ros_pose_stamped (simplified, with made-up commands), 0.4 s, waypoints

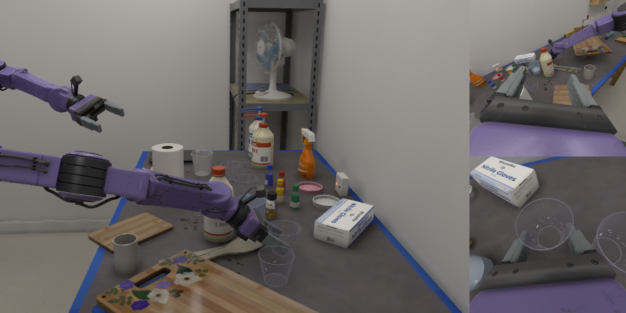R 746 -494 851, 73 -35 -59, -44 -90 0, 72. L 476 8 1108, 42 -89 -20, -87 -33 -36, 83. Camera 97 -1255 1391, 53 79 -30, 84 -55 1
right_pose: {position: {x: 0.7456, y: -0.4936, z: 0.8511}, orientation: {x: 0.869, y: -0.201, z: 0.441, w: 0.100}}
right_gripper: {position: 0.0718}
left_pose: {position: {x: 0.4760, y: 0.0077, z: 1.1079}, orientation: {x: 0.565, y: -0.532, z: 0.587, w: 0.231}}
left_gripper: {position: 0.0829}

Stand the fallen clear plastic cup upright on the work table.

right_pose: {position: {x: 0.7453, y: -0.4928, z: 0.8371}, orientation: {x: 0.869, y: -0.201, z: 0.441, w: 0.101}}
right_gripper: {position: 0.0702}
left_pose: {position: {x: 0.4759, y: 0.0075, z: 1.1079}, orientation: {x: 0.565, y: -0.532, z: 0.587, w: 0.231}}
